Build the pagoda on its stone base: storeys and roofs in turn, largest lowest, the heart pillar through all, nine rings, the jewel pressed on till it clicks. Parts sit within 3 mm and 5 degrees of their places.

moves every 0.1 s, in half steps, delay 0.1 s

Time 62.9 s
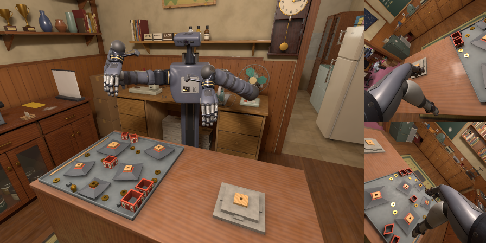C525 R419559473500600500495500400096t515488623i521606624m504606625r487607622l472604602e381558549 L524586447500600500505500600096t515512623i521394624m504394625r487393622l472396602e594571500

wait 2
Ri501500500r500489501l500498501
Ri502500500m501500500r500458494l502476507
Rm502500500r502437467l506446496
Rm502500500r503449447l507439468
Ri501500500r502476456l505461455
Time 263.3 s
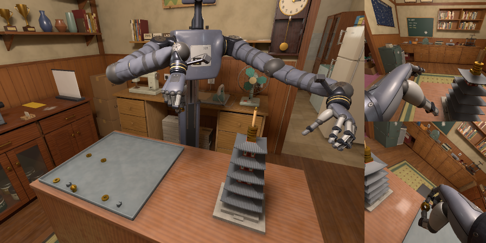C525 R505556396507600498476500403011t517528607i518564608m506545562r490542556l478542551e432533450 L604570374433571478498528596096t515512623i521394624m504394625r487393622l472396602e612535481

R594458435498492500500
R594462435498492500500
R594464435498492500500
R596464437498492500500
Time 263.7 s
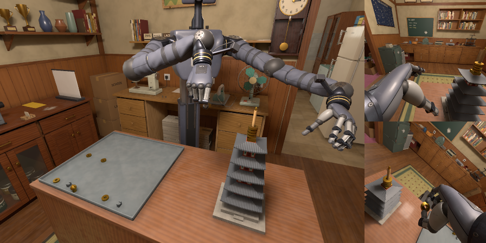C525 R524549384506600499481500402011t517528607i518564608m506545562r490542556l478542551e455527441 L604570374433571478498528596096t515512623i521394624m504394625r487393622l472396602e611535481

R594468441498492498500
R590474447498492498500
R578482459498494500500
R564490470498496500500
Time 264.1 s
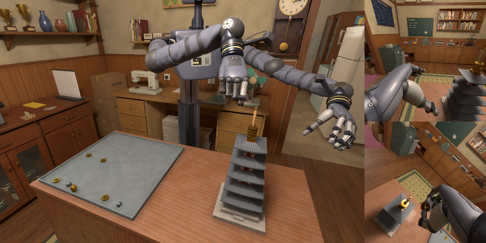C525 R544543373506600500487501401011t517529607i518564608m506545562r490542556l478542551e479518440 L604570374433571478498528596096t515512623i521394624m504394625r487393622l472396602e611535481

R546502486
R526510496e518494506
R510508500
R500502500498500498500
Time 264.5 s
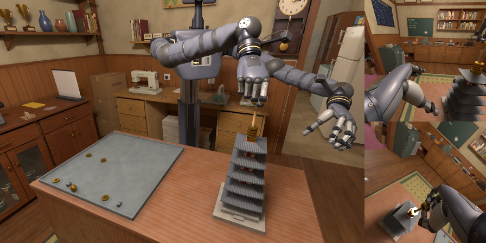C525 R551543371506600499488500401011t517529607i518564608m506545562r490542556l478542551e486516441 L604570374433571478498528596096t515512623i521394624m504394625r487393622l472396602e611534481

hold
hold
R500508500
R500516498500500498500
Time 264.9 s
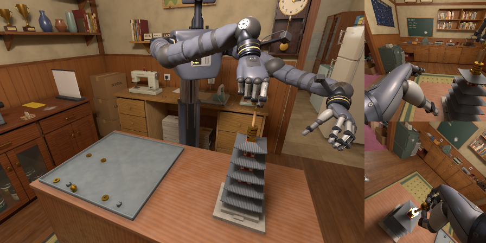C525 R551544371507600499488500401011t517529607i518564608m506545562r490542556l478542551e485517441 L604570374433571478498528596096t515512623i521394624m504394625r487393622l472396602e611534481

R498524498498500490500
R498532500498500484500
R498540500498500486500
R500544500500500492500
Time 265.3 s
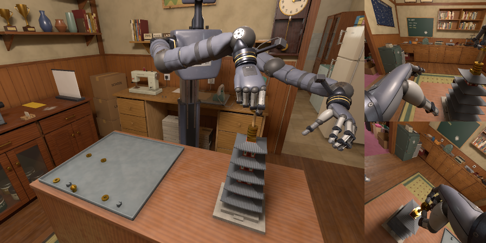C525 R551551371516599498488500401011t517529607i518564608m506545562r490542556l478542551e481523441 L604570374433571478498528596096t515512623i521394624m504394625r487393622l472396602e611534481

R502542500
R502534500
R500526500
R500516500
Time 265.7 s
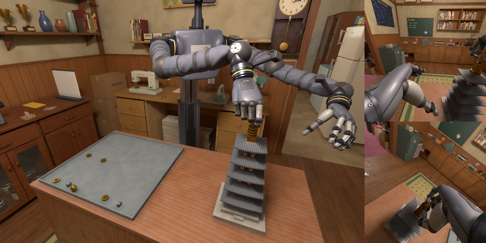C525 R552560371517599498488500401011t517529607i518564608m506545562r490542556l478542551e480527442 L604570374433571478498528596096t515512623i521394624m504394625r487393622l472396602e611534481

R498508500
hold
hold
hold
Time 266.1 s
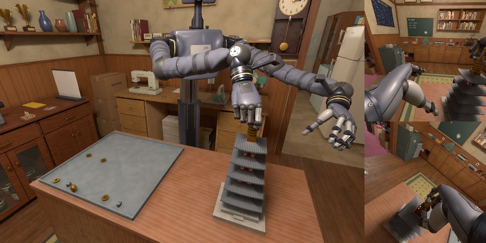C525 R551560371517599498488500401011t517529607i518564608m506545562r490542556l478542551e480528442 L604570374433571478498528596096t515512623i521394624m504394625r487393622l472396602e611534481

R500500500t500501499i500497499
Rt501500500i500499500
Rt500498500i500501500
Rt499497500i500503499
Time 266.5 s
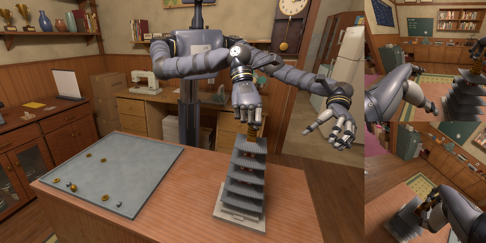C525 R551560371517599498488500401013t517527607i518565608m506545562r490542556l478542551e480528442 L604570374433571478498528596096t515512623i521394624m504394625r487393622l472396602e611534481

Rt499495501i500504499
Rt499493500i499508499m500499503r500499502l500499501
Rt500495500i499506500m500498507r500497503l501497503
R500500502t500498499m500498507r500498506l500499504
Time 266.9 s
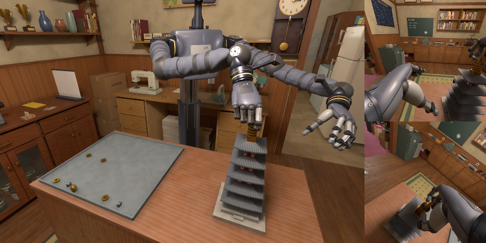C525 R552560371517599498488500401022t516520607i517573607m506543567r490540558l478540553e480528442 L604570374433571478498528596096t515512623i521394624m504394625r487393622l472396602e611534481

Rm500499507l500499503
Rm500501505r500500503l501499506
R494492498m500501504r500500502
R484476494r500500502
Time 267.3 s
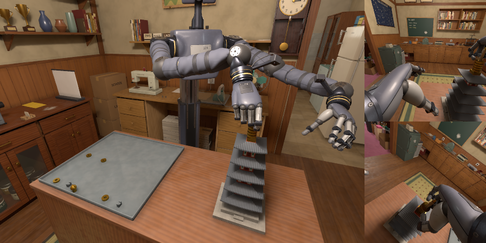C525 R551559371517599498488500401022t516521606i517573608m506543573r490540563l479539559e480528442 L604570374433571478498528596096t515512623i521394624m504394625r487393622l472396602e611534481

R464470496500502500500r500500502
R436480506r500500502l500500501
R410496517500504502500r500500502e410514499
R390508529502508502500e392520507
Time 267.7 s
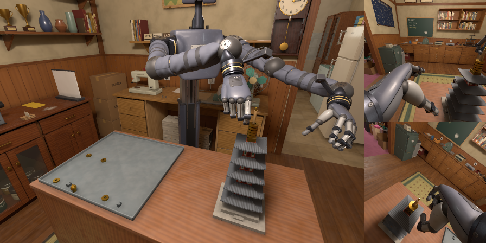C525 R535556372516599497485500401022t516521606i517573608m506544574r490540565l479539560e467528441 L604570374433571478498528596096t515512623i521394624m504394625r487393622l472396602e611535481

R382516537502508502500e384522517
R380522541502508502500e384524527
R382528545502510502500e386522537
R384532547502510502500
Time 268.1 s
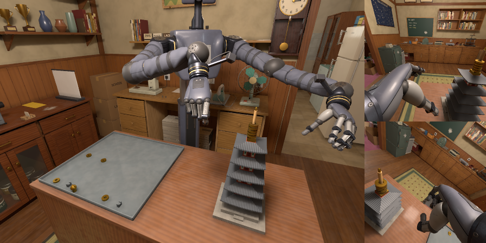C525 R511560380515599497479500402022t516521606i517573608m506544574r490540566l479539560e441534446 L604570374433571478498528596096t515512623i521394624m504394625r487393622l472396602e612535481

R384536547502508502500
R386538547502508502500
R386540549502510502500
R388540549502510502500
